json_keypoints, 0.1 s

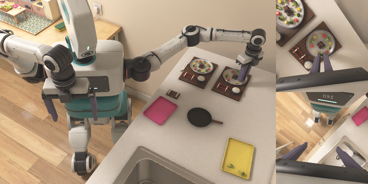R 372 4 278, 0 0 -100, 0 100 0, 128. L -38 775 44, 0 0 -100, -43 90 0, 12. Base. Camera 929 210 991, -68 1 -73, 2 100 0
{"right": {"points": [372.3, 4.2, 397.7, 372.2, -69.5, 277.5, 372.5, 78.5, 277.8]}, "left": {"points": [-38.4, 775.5, 164.3, -45.1, 790.1, 44.3, -31.1, 760.8, 44.3]}, "base": [0.0, 0.0, 0.000]}

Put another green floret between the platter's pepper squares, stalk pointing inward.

{"left": {"points": [-38.1, 775.7, 157.9, -44.8, 789.6, 37.8, -31.3, 761.4, 37.9]}}
